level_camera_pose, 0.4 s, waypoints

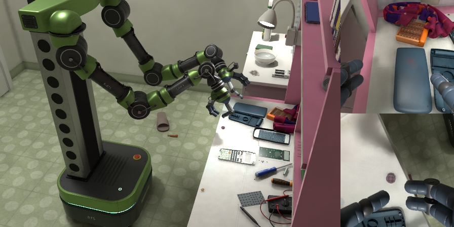R 203 998 1346, 3 100 -2, -81 4 58, 18, tips 0 -18 129, 12 17 130, -12 17 130. L 337 967 1527, 75 61 -24, -38 10 -92, 94, tips 0 56 146, 12 -55 147, -12 -55 147. Camera 1064, -2 59 81, 100 3 0
R551749586503600498419504558018t500500500i500500500m500500500 L584742632575561476462510408094t500500500i500500500m500500500

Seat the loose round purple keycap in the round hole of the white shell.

R555764587504600499406504533018 L584742632575561476462510408093
